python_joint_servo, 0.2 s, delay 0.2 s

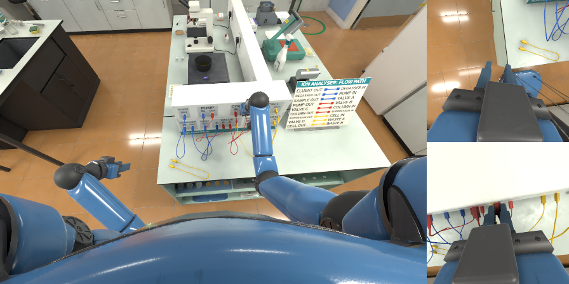R joints 0 20 97 0 -88 0, 645 -220 1006, 47 0 -88, 0 -100 0, 14. L joints 42 -8 135 27 -108 -47, 382 360 1026, 48 -15 -87, -30 -95 0, 30. Torso joints 760. Base. Camera 98 -6 1669, 50 -4 -87, -8 -100 0
right.servo_j([0.008, 0.345, 1.685, 0.004, -1.538, -0.007])
right.gripper.move(0.014)
left.servo_j([0.738, -0.139, 2.348, 0.469, -1.886, -0.819])
left.gripper.move(0.030)
torso.move(0.760)
base.move(0.000, 0.000, 0.000)

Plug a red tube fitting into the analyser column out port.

right.servo_j([0.010, 0.345, 1.686, 0.006, -1.540, -0.009])
right.gripper.move(0.031)
